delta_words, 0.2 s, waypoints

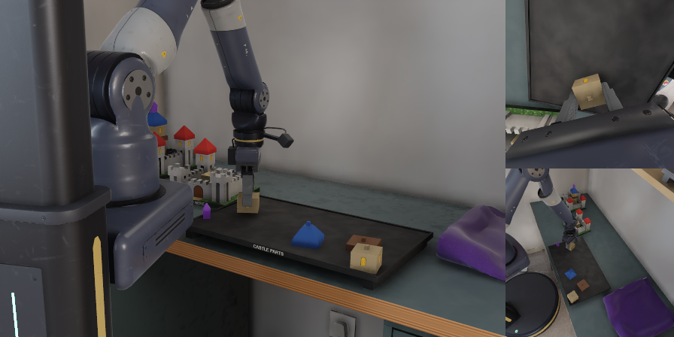R -6 403 1304, 0 100 0, -7 0 -100, 45. Base. Camera 1202, 0 25 97, 100 -1 0

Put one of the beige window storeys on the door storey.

R up 30 away 9 cw 1 close 10 B500500500
